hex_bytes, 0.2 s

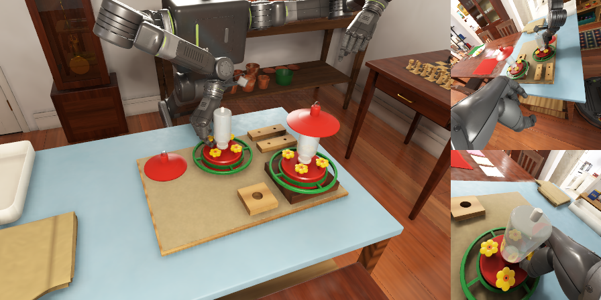R -35 547 744, 19 97 -15, -63 0 -78, 0, tips 17 37 122, 17 55 122, 6 45 62, -10 43 56, -22 42 51. L 393 353 977, -15 98 10, 55 0 83, 26, tips 15 -18 124, 15 -76 126, 6 -44 74, -10 -40 66, -21 -39 59. Base. Camera 1405, 1 61 79, 100 -1 0

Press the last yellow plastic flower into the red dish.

7FD7FB7EB800800800FEC7F97C18247F982781C800800800800800800800800800800800800800800800B86800800800800800800800800800800800800800800800800800800
